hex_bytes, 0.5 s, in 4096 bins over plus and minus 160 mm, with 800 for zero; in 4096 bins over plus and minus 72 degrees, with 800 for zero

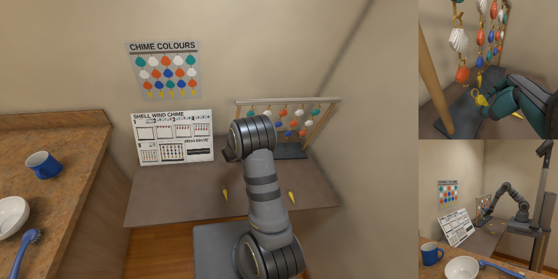R 180 683 539, -7 78 62, 99 1 10, 8, tips 13 24 104, 13 52 105, 5 37 58. Base. Head -7 49. Camera 820, 0 75 66, 100 0 0

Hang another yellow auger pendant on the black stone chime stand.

84588E89A7E2831825FFF800800800800800800800800800800800800800800
